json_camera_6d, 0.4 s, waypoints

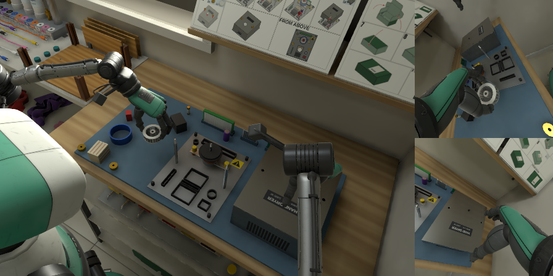R 201 98 663, -3 67 74, 65 -55 52, 96, tips 15 -12 123, 21 106 124, 4 106 125, -13 107 122, -28 104 102. L -159 -21 906, -3 67 74, -96 -24 17, 49, tips 15 -12 124, 24 -76 125, 6 -76 125, -10 -42 56, -22 -41 51. Base. Camera 811, 4 -66 -75
{"right": {"position": [0.201, 0.098, 0.663], "rotation": [-0.759, -0.499, 0.420, 0.651, -0.550, 0.523], "gripper": 0.096, "thumb": [0.015, -0.012, 0.123], "index": [0.021, 0.106, 0.124], "middle": [0.004, 0.106, 0.125], "ring": [-0.013, 0.107, 0.122], "little": [-0.028, 0.104, 0.102]}, "left": {"position": [-0.159, -0.021, 0.906], "rotation": [-0.290, 0.701, -0.651, -0.956, -0.237, 0.171], "gripper": 0.049, "thumb": [0.015, -0.012, 0.124], "index": [0.024, -0.076, 0.125], "middle": [0.006, -0.076, 0.125], "ring": [-0.010, -0.042, 0.056], "little": [-0.022, -0.041, 0.051]}, "base": [0.000, 0.000, 0.000]}

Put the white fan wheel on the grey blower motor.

{"right": {"position": [0.201, 0.098, 0.663], "rotation": [-0.759, -0.499, 0.419, 0.651, -0.551, 0.523], "gripper": 0.096, "thumb": [0.015, -0.012, 0.123], "index": [0.021, 0.106, 0.124], "middle": [0.004, 0.106, 0.125], "ring": [-0.013, 0.107, 0.122], "little": [-0.028, 0.104, 0.102]}, "left": {"position": [-0.064, -0.031, 0.885], "rotation": [-0.153, 0.732, -0.664, -0.987, -0.140, 0.073], "gripper": 0.035, "thumb": [0.015, -0.028, 0.123], "index": [0.023, -0.069, 0.124], "middle": [0.006, -0.068, 0.123], "ring": [-0.010, -0.043, 0.056], "little": [-0.021, -0.041, 0.051]}, "base": [0.000, 0.000, 0.000]}
